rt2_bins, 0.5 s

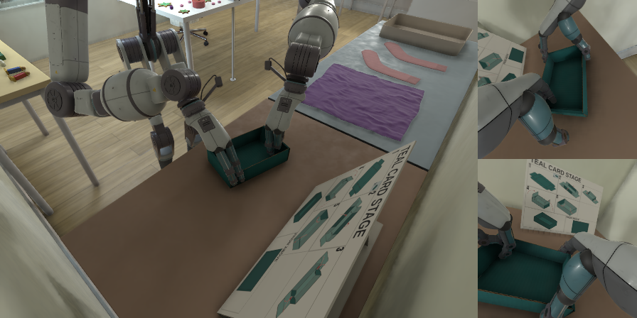R 677 -88 39, 14 23 -96, 98 -19 9, 119, tips 21 -22 146, 30 132 153, 7 130 154. L 680 98 38, -9 17 -98, -50 85 19, 49, tips 21 -11 153, 21 -105 154, 8 -55 99. Base. Camera 1136 -378 596, -57 41 -71, 57 82 2

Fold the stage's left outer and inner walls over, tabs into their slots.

0 128 128 128 128 128 128 5 128 130 129 128 126 128 128 127 129 128 128 132 128 128 128 150 128 128 128 128 128 128 128 130 122 128 128 128
